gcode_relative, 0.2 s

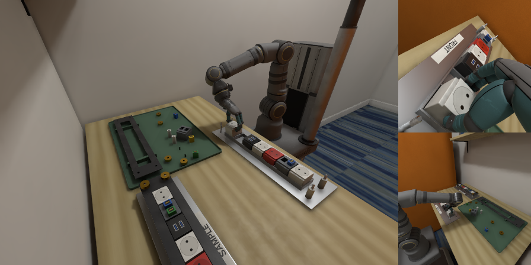R 356 60 56, -4 6 -100, -4 100 6, 40, tips 13 13 104, 17 65 105, 3 66 105. Base. Camera 790 554 453, -40 -73 -55, -87 50 -3

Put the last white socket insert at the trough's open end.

G91 G1 X-2.0 Y1.3 Z-2.6 A-1.3 B-0.9 C0.1 S25.7
